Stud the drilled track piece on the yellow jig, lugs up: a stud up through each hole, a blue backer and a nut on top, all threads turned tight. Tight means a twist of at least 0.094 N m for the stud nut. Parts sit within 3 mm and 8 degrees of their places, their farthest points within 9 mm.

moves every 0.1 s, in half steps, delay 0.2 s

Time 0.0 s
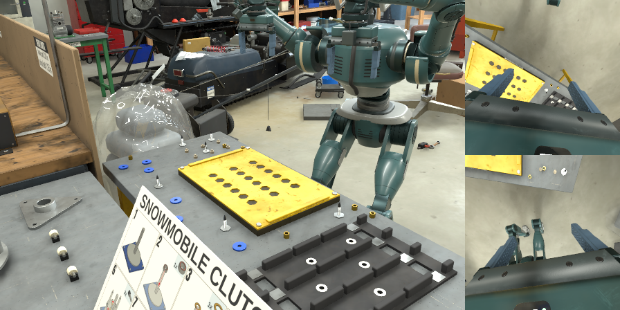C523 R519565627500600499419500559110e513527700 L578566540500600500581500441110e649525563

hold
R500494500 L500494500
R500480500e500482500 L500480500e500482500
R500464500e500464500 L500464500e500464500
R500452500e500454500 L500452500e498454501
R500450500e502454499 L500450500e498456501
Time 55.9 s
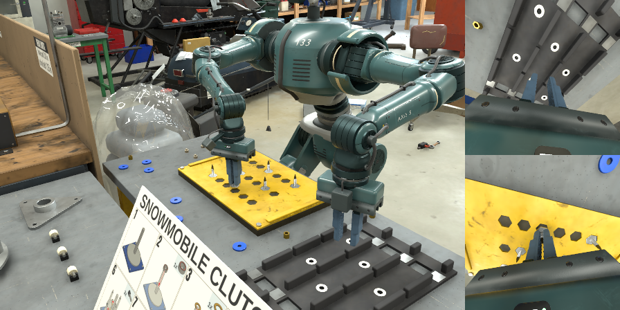C523 R495630510500600500414500551006e477562582 L549618422500600499580500440022e606555470

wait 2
R500500500500498500500
R500502500
R502506499
R502508499
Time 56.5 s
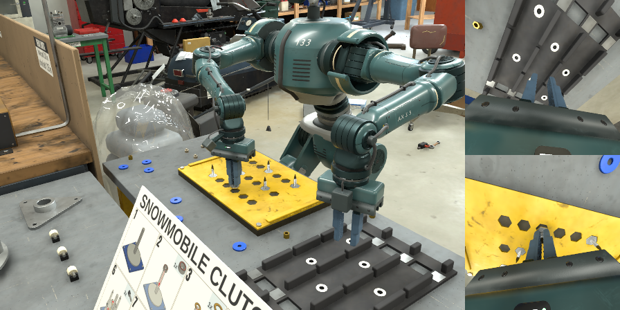C523 R495630510500600500414500551006e477562582 L549618422500600499580500440022e607555470

R500510500
R498512501
R500512500
R500510500
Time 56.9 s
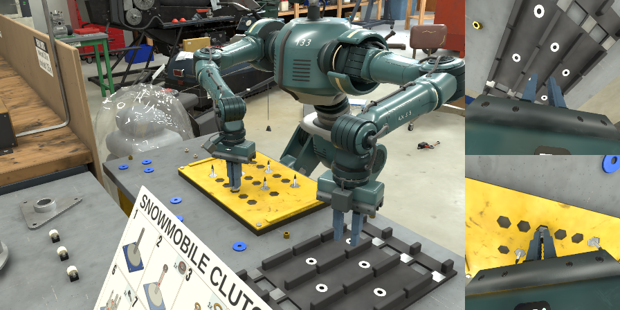C523 R495632510500600500414500551006e477563582 L549618422500600499580500440022e607555470

R500508500
R500506500
R500504500
hold
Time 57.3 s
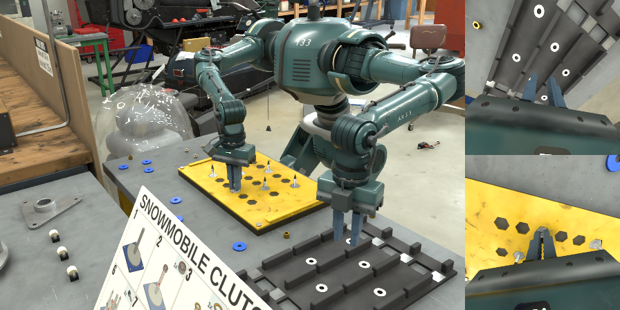C523 R495634510500600500414500551006e477564582 L549618422500600499580500440022e607555470

hold
R500502500500500500516
hold
hold
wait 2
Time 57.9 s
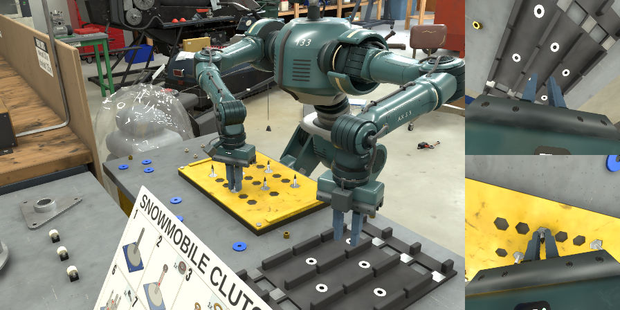C523 R495635510500600500414500551016e477565582 L549618422500600499580500440022e606555470

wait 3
R500488500 L500502500500500500509
R498472501 L500504500501502502500
R495446504500496500500 L500510500501508502500
R489428514500492500500e481456516 L500518500500514500500
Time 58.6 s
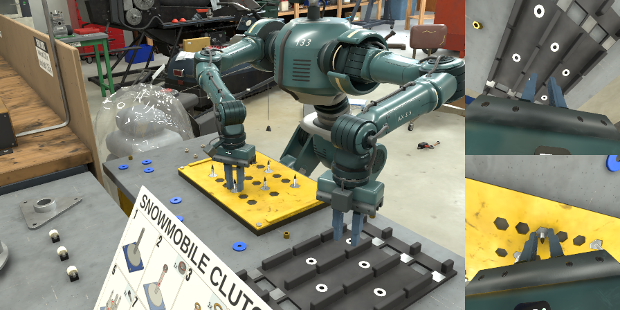C523 R495634510500600500414500551022e477564582 L549618422500600499580500440028e606555470

R469434533500484500500e464452535 L500528500500522500500
R448456557500476500500 L500534500500526500500
R434480574502468499500 L500536500500528500500
R427494582502462499500 L497534499500528500500
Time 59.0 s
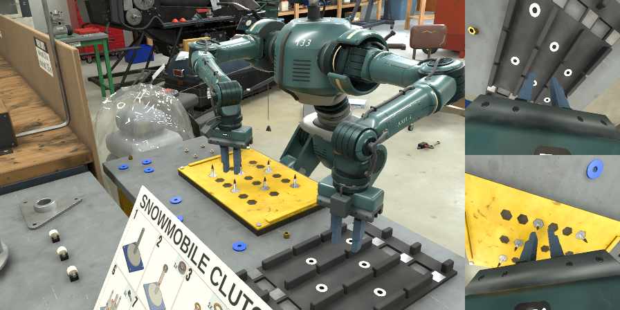C523 R492621514500600499411500545022e473556586 L549622422499600500574500432031e606556470

R425500583500460500500 L499528498500524500500
R424502586500460500500e450492589 L500520500500516500500
R424502586502460499500 L500512500500510500500
R424500586502460499500 L500506500
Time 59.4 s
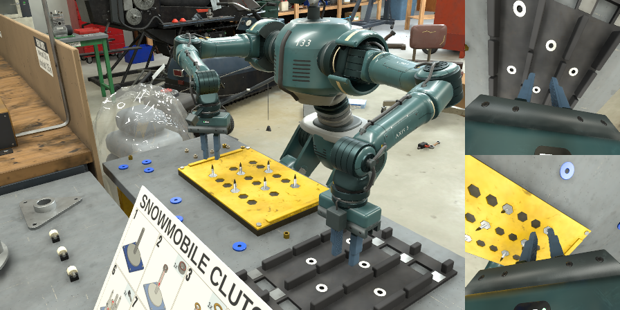C523 R477618530500600499402500520022e459554603 L549629422500600500559500419031e605557469

R423500584500460500500 L500504500
R423500584501460502500
R426502585503460501500e484500586 L500502500
R426502585502460499500e490494585
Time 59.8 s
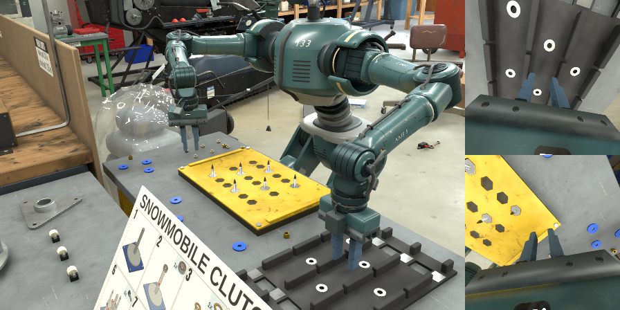C523 R461619548500600499400500491022e451554623 L549631422500600500555500417031e604558469

R423502584500460500500 L500502500
R423500584500460500500
R429498579500462500500 L500500500
R438500570501468502500
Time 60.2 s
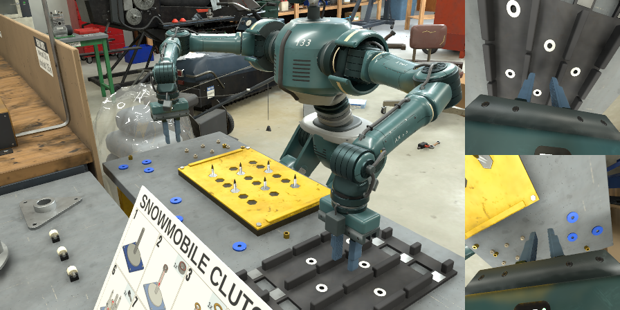C523 R445619566500600499407500463022e449554641 L549631422500600500555500417031e604558469

R457502548501478502500
R476500525502486499500
R491500509
hold
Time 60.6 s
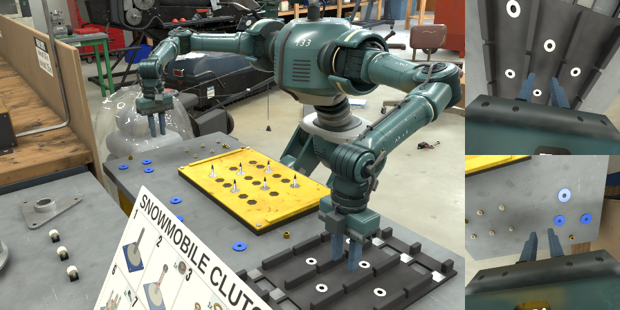C523 R432619581500600499418499443022e450556654 L549631422500600500555500417031e604558469

hold
R500500500
L500502500
L500506500
L500510500497502499500
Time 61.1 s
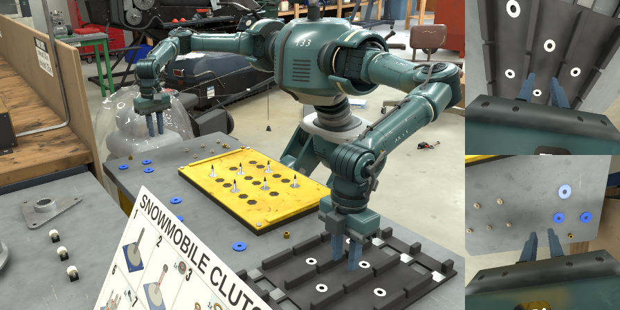C523 R431619582501600500420500441022e450556654 L549631422500600500555500417031e604558469

L500516500
L500522500
L500524500
L500522500500500500520
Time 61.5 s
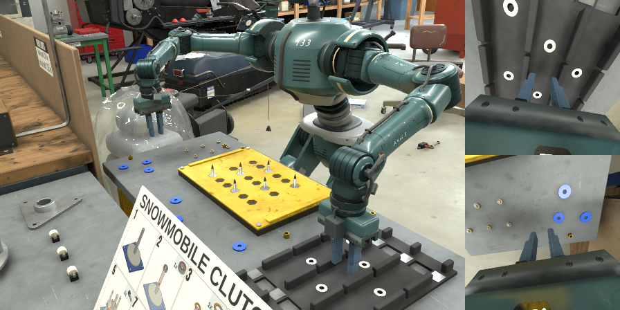C523 R431619582501600500419500441022e450556654 L549634422500600499555499416031e604558469

L500514500
L500508500
L500506500
hold
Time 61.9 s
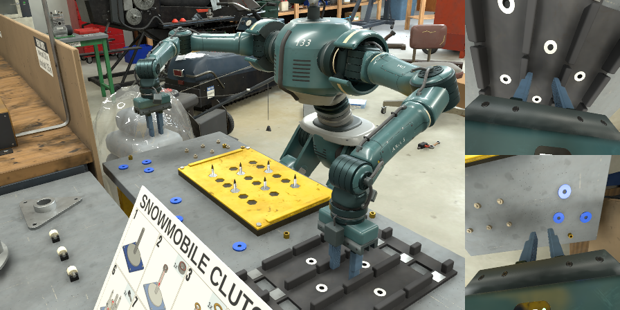C523 R431619582500600500419500441022e450556654 L549638422500600499555499416040e603559469

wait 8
L500502500
L500494500503500501500
L500476500
L500454500e508484503
L496434502e511478504
L496428502
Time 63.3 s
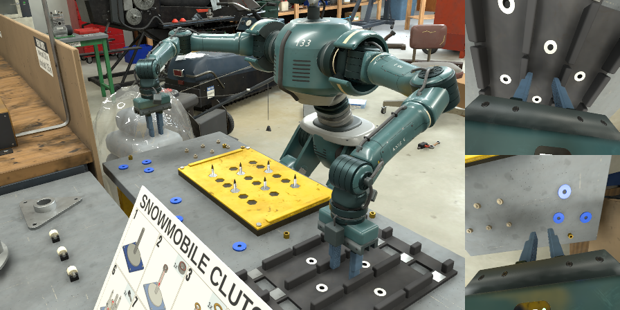C523 R431619582501600500419500441022e450556654 L549637422500600500555500416040e603559469

L495434504500502500500
L493442512498506501500
L485458534498514501500
L478474555500524500500
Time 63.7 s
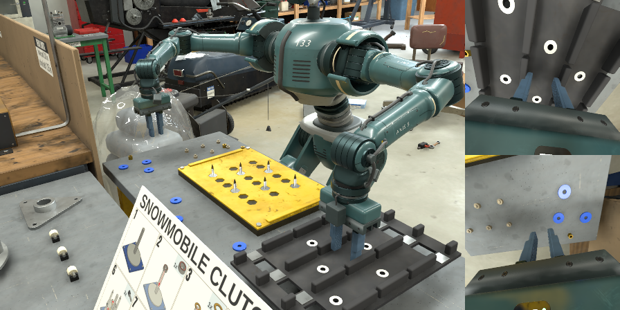C523 R431619582501600500419500441022e450556654 L549625422500600500554500416040e605556470

L469486573500532500500
L463488585501536502500
L464490591501540502500
L464492591500540500500
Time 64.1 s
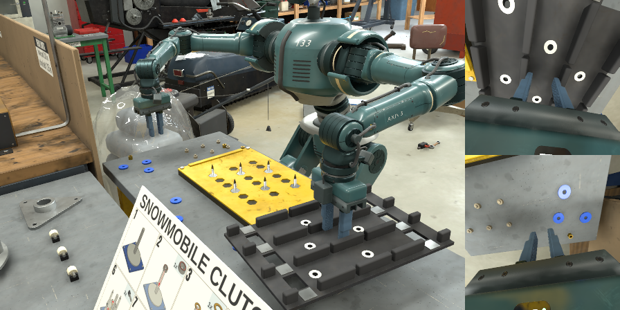C523 R431619582501600500419500441022e450556654 L545620430500600500543500410040e609555470

L462492592500540500500e490490498
L463492594502540499500e485486496
L463492594502540499500e475488494
L464494591500538500500e472490493
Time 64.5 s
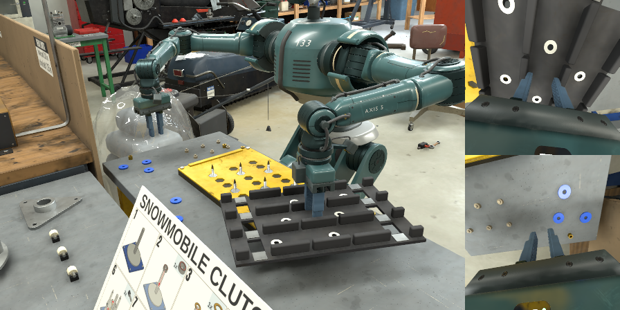C523 R431619582501600500419500441022e450556654 L537620451500600499512500401040e609555471

L462494592501538502500e468490493
L462492592501540502500e459488493
L464492591500540500500e448486494
L463492589500538500500e442484495
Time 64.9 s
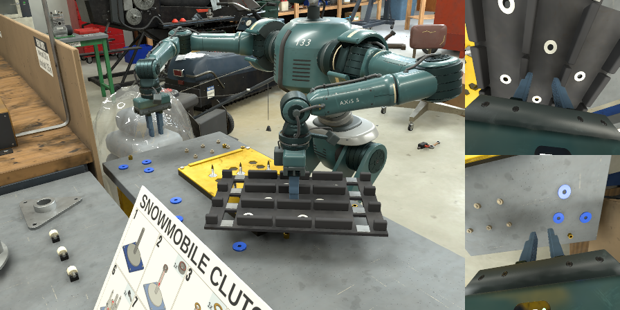C523 R431619582501600500419500441022e450556654 L529620471500600500482500402040e603553469

L464492591500538500500e438482497
L464492591500540500500e431480500
L464492591502540499500e426484503
L462492590503540501500e423486506
